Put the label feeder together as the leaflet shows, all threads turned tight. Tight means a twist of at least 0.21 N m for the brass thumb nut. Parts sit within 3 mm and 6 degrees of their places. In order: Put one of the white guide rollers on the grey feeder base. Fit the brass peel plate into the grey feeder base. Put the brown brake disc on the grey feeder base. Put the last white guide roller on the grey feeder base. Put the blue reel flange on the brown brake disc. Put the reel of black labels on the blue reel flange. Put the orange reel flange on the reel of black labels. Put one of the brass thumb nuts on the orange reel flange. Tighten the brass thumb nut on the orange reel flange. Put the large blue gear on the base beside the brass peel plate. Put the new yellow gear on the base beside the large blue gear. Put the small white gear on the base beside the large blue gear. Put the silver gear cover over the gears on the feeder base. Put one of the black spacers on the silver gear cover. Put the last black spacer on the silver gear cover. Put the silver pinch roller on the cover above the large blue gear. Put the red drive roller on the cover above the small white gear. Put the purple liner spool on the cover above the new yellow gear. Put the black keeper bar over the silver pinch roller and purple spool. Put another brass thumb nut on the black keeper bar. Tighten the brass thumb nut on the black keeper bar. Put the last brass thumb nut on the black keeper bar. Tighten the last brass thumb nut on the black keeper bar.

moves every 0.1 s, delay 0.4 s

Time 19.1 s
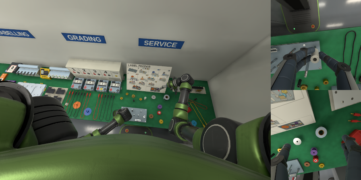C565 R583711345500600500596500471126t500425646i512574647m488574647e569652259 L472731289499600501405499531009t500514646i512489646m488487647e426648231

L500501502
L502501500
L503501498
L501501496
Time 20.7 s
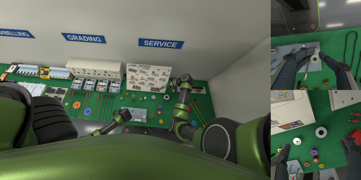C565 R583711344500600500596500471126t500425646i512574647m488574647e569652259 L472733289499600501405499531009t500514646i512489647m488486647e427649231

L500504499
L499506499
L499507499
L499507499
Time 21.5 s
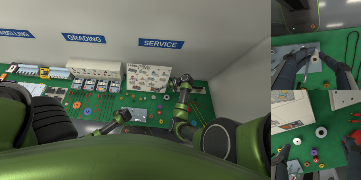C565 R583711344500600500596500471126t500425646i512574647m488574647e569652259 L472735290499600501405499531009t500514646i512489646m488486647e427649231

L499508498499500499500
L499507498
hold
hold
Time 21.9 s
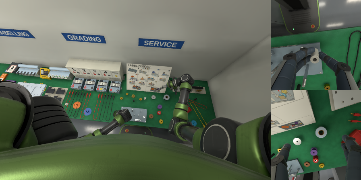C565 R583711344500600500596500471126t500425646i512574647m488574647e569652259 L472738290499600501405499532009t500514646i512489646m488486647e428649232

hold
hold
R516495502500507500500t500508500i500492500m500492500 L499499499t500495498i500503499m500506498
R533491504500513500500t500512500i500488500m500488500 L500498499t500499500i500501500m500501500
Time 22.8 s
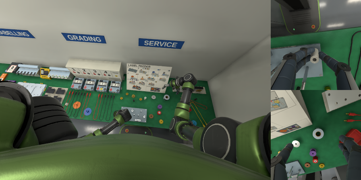C565 R594708346499600500590500456108t500437646i512562647m488562647e572652261 L472739290500600500405500532012t500516646i512488647m488485648e429649232

R555486508500523500500t500511500i500489500m500489500 L495453538i500492499m500497499
R555486508501523499500t500511500i500489500m500489500 L494455549500498500500t500501500i500497499
R556486508501523499500t500512500i500488500m500488500 L494456553500498500500i500500499
R556486508500523499500t500512500i500488500m500488500 L493456554500497501500i500502500
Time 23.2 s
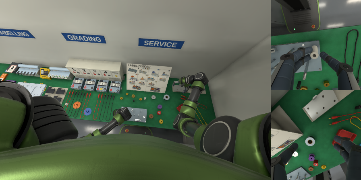C565 R612704349500600500577500436085t500448646i512550647m488550647e578650266 L471729293500600500405500532025t500521646i512480647m488479647e428649229

R555486508500522500500t500512500i500488500m500488500 L492456553
R555485508500522499500t500512500i500488500m500488500 L492457553501498501500
R555485507500523499500t500512500i500488500m500488500 L493458552501498500500
R555485507500523499500t500509500 L493460549501497500500
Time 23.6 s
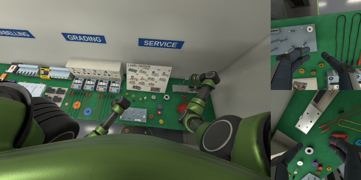C565 R631699352500600500556500417057t500462646i512537647m488537647e586646270 L469713311501600500404501530028t500522646i512477646m488478646e439652233

R554486508500523499500t500507498i500494499m500494499 L494464544
R554485508500523499500t500504500i500497500m500497500 L495476528
R554485508500522499500t500505499i500496499m500496499 L497488513
R552485507501521499500t500512496i500490497m500490497 L498497502500500501500
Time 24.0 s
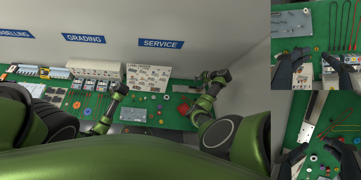C565 R653694355499600500528500404029t500477646i512523647m488523647e596640276 L467697331500600500404500526027t500522646i512479646m488478646e449654246

R547486506501519499500t500502499i500498499m500498499
R531490503501514499500t500507498i500494499m500494499
Rt500495503i500503502m500503502 L499500499
hold
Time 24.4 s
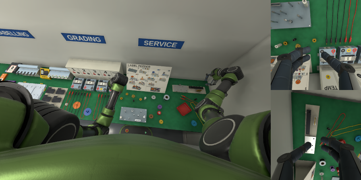C565 R672690357499600500501500400014t500485643i512516645m488516645e607631281 L466693336500600500403500526027t500522646i512479646m488478646e452655252

hold
hold
hold
Rt500499500
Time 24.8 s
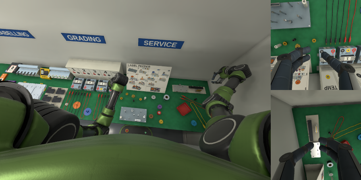C565 R678688358500600500492500400018t500483645i512517646m488517646e612627284 L466693337499600500403499526027t500522646i512479646m488478646e452655253

R499498498
hold
R498498498
hold
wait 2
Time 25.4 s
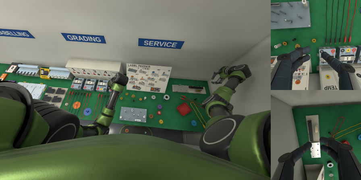C565 R678688358500600500492500400020t500481646i512518647m488518647e611627283 L466693337499600500403499526027t500522646i512479646m488478646e452655253

hold
R499502499e501501502 L499503499e501503501
R499507499e501507502 L499509499e501509501
R499515499e501515502 L499517499e501517501
R499522499e501521502 L499523499e500523501
R499529499e501523502 L499529499e500525501
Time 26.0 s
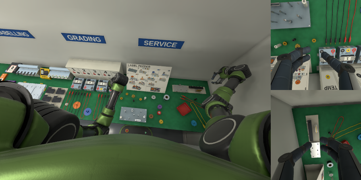C565 R678688358500600500492500400020t500481646i512518647m488518647e611627283 L466693337499600500403499526027t500522646i512479646m488478646e452655253

R499530499e501523502 L499530499e500525500
R498526499e501523502 L499527499e500525501
R498523499e501523501 L499524499e500525501
R498522499e501523501 L499524499e500525501
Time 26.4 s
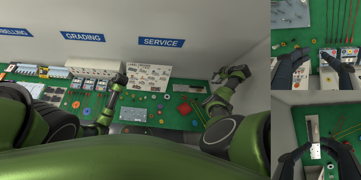C565 R678688358500600500492500400020t500481646i512518647m488518647e612628284 L466693337500600500403499526027t500522646i512479646m488478646e452656253

R499522499e501523501 L498523499e501525501
R499523499e501523501 L499524499e501525501
R499523499e501523501 L499524499e501525501
R499524499e501523501 L499525499e501525501
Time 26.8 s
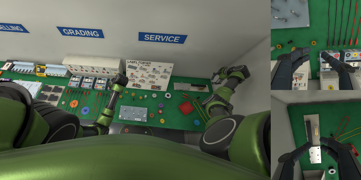C565 R678690358500600500492500400020t500481646i512518647m488518647e611628283 L466694337499600500403499526027t500522646i512479646m488478646e452656253

R499523499e501524501 L499524499e501525502
R499524499e501524501 L499525499e501526501
R498523499e501525501 L499524499e501526502
R498524499e501525501 L499525499e501526502
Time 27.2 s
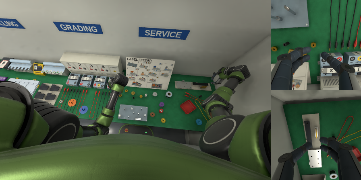C565 R678690358500600500492500400020t500481646i512518647m488518647e612628284 L466695337499600500403499526027t500522646i512479646m488478646e452656253

R498521499e500525501 L499522499e501526502
R499515499e501522501 L499516500e501523503
R499507499e501514501 L499508500e501515503
hold
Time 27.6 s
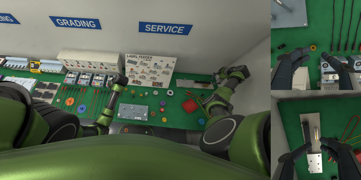C565 R678690358500600500492500400020t500481646i512518647m488518647e612628284 L466694336499600500403499526027t500522646i512479646m488478646e452656253

hold
hold
hold
R497509498 L499501499
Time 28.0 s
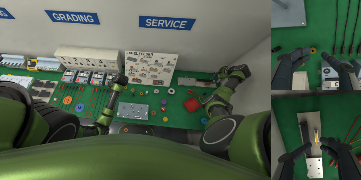C565 R678688358500600500492500400020t500481646i512518647m488518647e611627283 L466692337499600500403499526027t500522646i512479646m488478646e452655253

R496518497500501500500
R495525497
R497524498
R498519499
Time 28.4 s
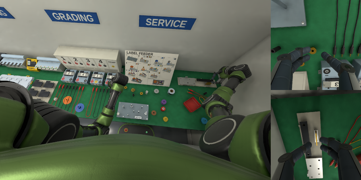C565 R678689358500600500492500400020t500481646i512518647m488518647e611627283 L466693337499600500403499526027t500522646i512479646m488478646e452655253

R499514499
hold
R499503499
hold
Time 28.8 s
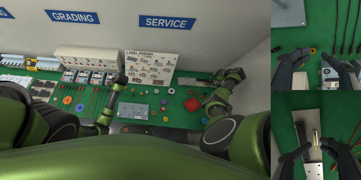C565 R677698358500600500491500400020t500481646i512518647m488518647e611627284 L466693337499600500403499526027t500522646i512479646m488478646e452655253

hold
hold
Rt500506500i500495500m500495500
hold
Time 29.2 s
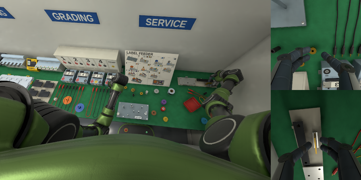C565 R677699358500600500491500400020t500481646i512518647m488518647e612627284 L466693337499600500403499526027t500522646i512479646m488478646e452655253

Rt500506500i500495500m500495500
Rt500506500i500495500m500495500
Rt500506500i500495500m500495500
Rt500506500i500495500m500495500
Rt500505500i500494500m500494500
Rt500501500i500494500m500494500
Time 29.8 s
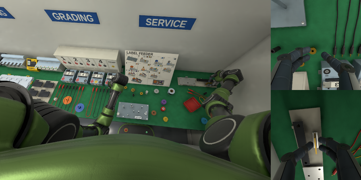C565 R677699358500600500491500400008t500487646i512513647m488513647e612627284 L466693337499600500403499526027t500522646i512479646m488478646e452655253

Rt500505497i500497498m500497498
Rt500511494i500494496m500494496
Rt500517491i500491494m500491494
Ri500489495m500489495
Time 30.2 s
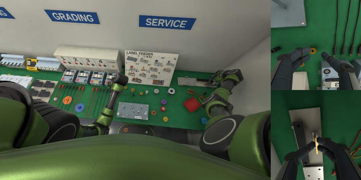C565 R677699358500600500491500400000t500492646i512509647m488509647e612627284 L466693337499600500403499526027t500522646i512479646m488478646e452655253

R495493498501495498500t500514493
R488483496504486495500
R477479493507473491500
R467482489508460488500
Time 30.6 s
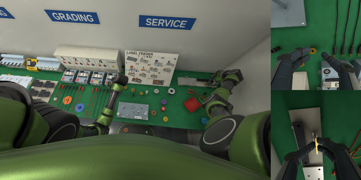C565 R677699358500600500491500400000t500493645i512508646m488508646e612627284 L466693337499600500403499526027t500522646i512479646m488478646e452655253

R460488487507451486500
R457492487506447484500
R457494487504446482500
R457496487503446480500
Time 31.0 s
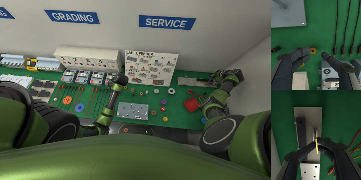C565 R671694356508599507518506402000t500494645i512508646m488508647e604635277 L466693337499600500403499526027t500522646i512479646m488478646e452655253

R456496487502447479500
R456496487501447477500
R456496487499448475500
R456496487498449474500
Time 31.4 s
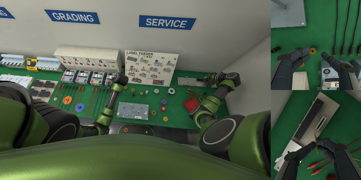C565 R657692352521595522574499433000t500494645i512508646m488508647e595643270 L466693337499600500403499526027t500522646i512479646m488478646e452655253

R456496487498451472500
R457496487497452470500
R457496487496453469500
R457496487493453470500
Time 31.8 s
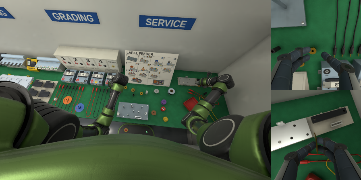C565 R644691349529589536595477481000t500494645i512508646m488508646e584649263 L466693337499600500403499526027t500522646i512479646m488478646e452655253

R456496487490453471500
R456496487487453471500
R456496487486453471500
R456496487486453471500
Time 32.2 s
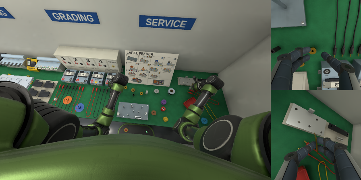C565 R628689345534578552571442541000t500494645i512508646m488508646e572653254 L466693337499600500403499526027t500522646i512479646m488478646e452655253

R456495487485453472500
R456495487483453474500
R457495488481452476500
R458495489480452478500t500513494i500488495m500488494
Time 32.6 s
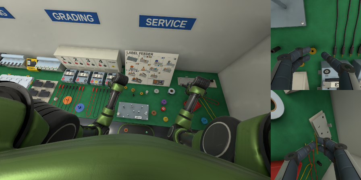C565 R614688341530576558522436574000t500494645i512508646m488508646e564654245 L466693337500600500403499526027t500522646i512479646m488478646e452655253

R459495489479451480500
R459495489479451481500
R459495488480450482500
R459495489481449484500
